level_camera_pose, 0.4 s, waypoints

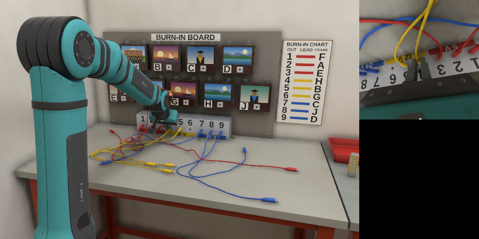R -48 432 1241, 20 71 67, -96 -1 29, 10. Camera 1277, 0 30 95, 100 1 0
R488608560520571567404499529010

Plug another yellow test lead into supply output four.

R489608562520570568404499529000
